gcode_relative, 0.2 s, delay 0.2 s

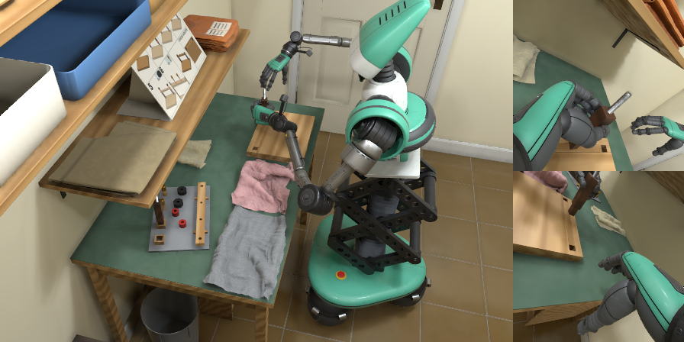R 509 -385 86, 10 16 -98, 50 84 18, 96, tips 15 -12 123, 21 104 125, 4 107 125, -12 107 121, -28 104 102. L 506 -134 153, 13 -95 -27, -99 -13 -2, 18, tips 15 -27 124, 21 -60 126, 4 -60 126, -13 -59 122, -27 -55 109. Base. Camera 133 1469 1286, 18 -72 -67, -97 -25 0

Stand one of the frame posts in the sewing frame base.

T2 G91 G1 X1.0 Y-27.3 Z-6.4 A0.1 B-0.2 C-1.9 S3.0
